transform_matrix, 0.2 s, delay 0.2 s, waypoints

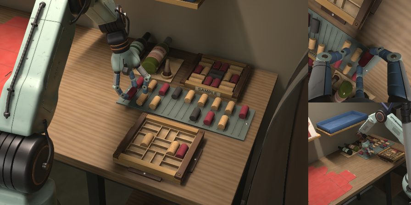R 537 -90 68, -5 -31 -95, 15 94 -31, 56, tips 0 -35 147, 32 18 147, -31 18 147. Base. Camera -543 -395 915, 76 17 -62, 24 -97 3
matrix: -0.987 0.153 -0.052 0.537 0.162 0.937 -0.310 -0.090 0.001 -0.314 -0.949 0.068; gripper: 0.056; thumb: 0.000 -0.035 0.147; index: 0.032 0.018 0.147; middle: -0.031 0.018 0.147
base: 0.000 0.000 0.000

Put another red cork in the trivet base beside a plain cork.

matrix: -0.987 0.152 -0.059 0.459 0.163 0.928 -0.334 -0.125 0.004 -0.340 -0.941 0.070; gripper: 0.052; thumb: 0.000 -0.035 0.146; index: 0.029 0.018 0.147; middle: -0.029 0.018 0.147
base: 0.000 0.001 0.000
